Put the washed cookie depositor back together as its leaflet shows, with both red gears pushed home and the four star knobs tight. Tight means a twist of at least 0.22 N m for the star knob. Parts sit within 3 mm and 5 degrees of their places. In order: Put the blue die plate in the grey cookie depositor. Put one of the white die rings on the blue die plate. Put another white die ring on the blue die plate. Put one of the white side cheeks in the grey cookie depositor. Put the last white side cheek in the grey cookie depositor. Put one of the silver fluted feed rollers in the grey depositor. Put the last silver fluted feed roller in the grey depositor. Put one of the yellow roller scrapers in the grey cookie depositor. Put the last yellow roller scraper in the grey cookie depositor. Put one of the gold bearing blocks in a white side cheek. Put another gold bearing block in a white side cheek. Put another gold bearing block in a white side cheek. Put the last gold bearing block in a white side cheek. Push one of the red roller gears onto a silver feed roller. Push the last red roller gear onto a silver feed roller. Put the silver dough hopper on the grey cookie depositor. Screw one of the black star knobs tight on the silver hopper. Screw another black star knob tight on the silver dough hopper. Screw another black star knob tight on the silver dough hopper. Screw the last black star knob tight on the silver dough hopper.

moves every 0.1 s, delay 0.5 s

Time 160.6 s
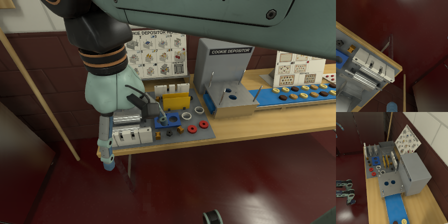C544 R477562299501600500404501471142t500418647i571541647m429541647e551508254

hold
B503498499
B511494496
B521487492
B531481488
B540475485
B546471483
B551468481
B554466480
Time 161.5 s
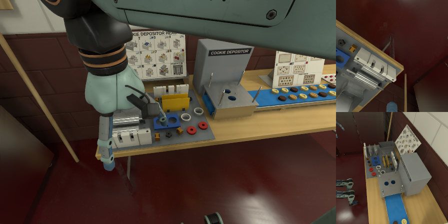C544 R477562300501600500404501471142t500418647i571541647m429541647e551508254

B555466480
B553467480
B549470481
B543473484
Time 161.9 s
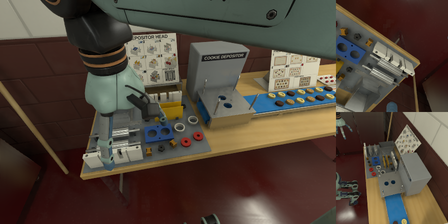C544 R477562299501600500404501471142t500418647i571541647m429541647e550508251

B535478487
B527483490
B517490493
B507496497
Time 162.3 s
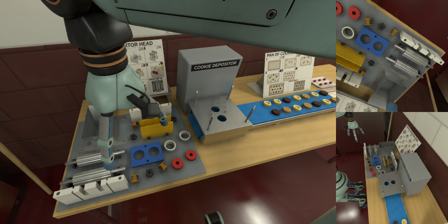C544 R477562299501600499404501471142t500418647i571541647m429541647e550508251

hold
hold
hold
hold
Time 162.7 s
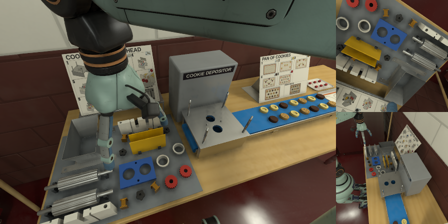C544 R477562299501600499404501471142t500418647i571541647m429541647e550508253

hold
hold
hold
Rt500495498i504503498m496503498
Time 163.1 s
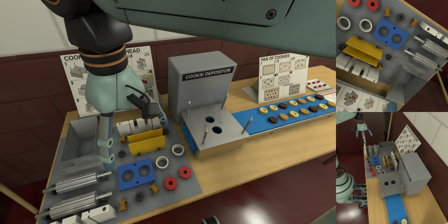C544 R477562299501600500404501471142t500418647i571541647m429541647e551508255

Rt500486492i513507493m487507493
Rt500478485i520512486m480512486
Rt500477483i520512484m480512484
Rt500485487m486508487
Rt500494494i508504493
Rt500499498
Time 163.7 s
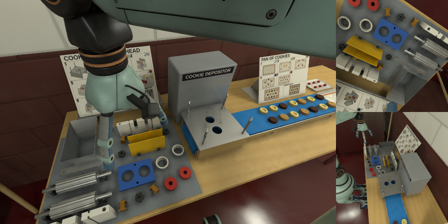C544 R477562299501600500404501471142t500417646i571541646m429541646e551508254

hold
R500502501500501500500t500506505i494497504m506497504
R497514504500507500500t500512510i488493509m511493509
R494528507500514500500i489494507m511494508
